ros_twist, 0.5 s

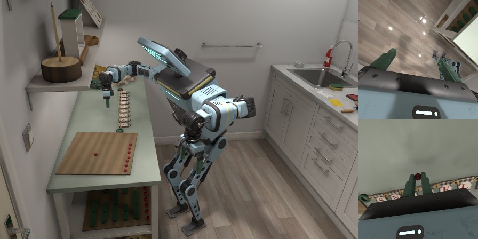R 419 -444 65, 0 0 -100, -39 -92 0, 16. L 428 579 214, 0 0 -100, 0 -100 0, 110. Base. Camera 1058 1417 977, -49 -73 -47, -84 54 4

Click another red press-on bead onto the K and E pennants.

right_twist: {linear: {x: -0.149, y: -0.218, z: 0.001}, angular: {x: -0.01, y: 0.02, z: 0.00}}
right_gripper: {position: 0.000}
left_twist: {linear: {x: 0.000, y: 0.000, z: 0.000}, angular: {x: 0.00, y: 0.00, z: 0.00}}
left_gripper: {position: 0.110}
cmd_vel: {linear: {x: 0.000, y: 0.000}, angular: {z: 0.000}}
